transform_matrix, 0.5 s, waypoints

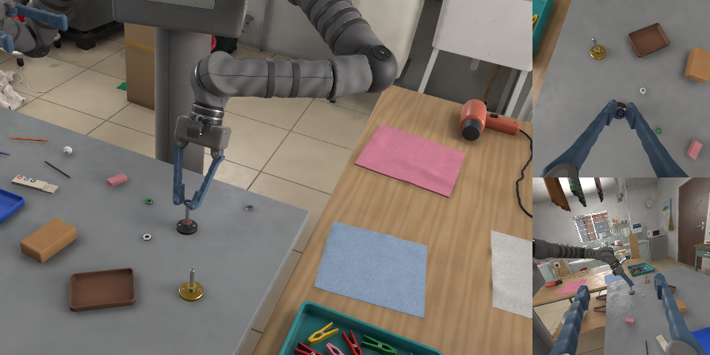R 343 -238 1086, 42 91 -7, 91 -42 -3, 124. L 530 108 858, 41 -12 -91, -28 -96 0, 17. Camera 1353 231 1539, -81 3 -59, -6 99 12
right matrix: 0.058 0.906 0.419 0.343 0.050 -0.422 0.905 -0.238 0.997 -0.032 -0.069 1.086; gripper: 0.124
left matrix: 0.869 -0.281 0.408 0.530 -0.255 -0.960 -0.118 0.108 0.425 -0.002 -0.905 0.858; gripper: 0.017

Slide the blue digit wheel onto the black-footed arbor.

left matrix: 0.868 -0.282 0.408 0.530 -0.255 -0.959 -0.120 0.108 0.426 0.000 -0.905 0.853; gripper: 0.000
